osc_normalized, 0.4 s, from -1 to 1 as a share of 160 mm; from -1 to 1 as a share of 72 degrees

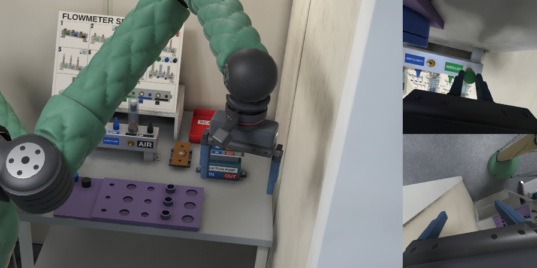R 79 -649 564, 0 0 -100, 0 100 0, 110. L 690 31 74, 96 20 -20, -21 98 0, 27. Base. Camera -871 -811 1272, 82 20 -54, 28 -96 7

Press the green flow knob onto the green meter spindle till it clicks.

[0.000, -0.002, -0.001, 0.000, 0.000, 0.000, -1.00, 0.072, 0.015, 0.000, 0.000, 0.000, 0.000, 1.00, 0.000, 0.000, 0.000]
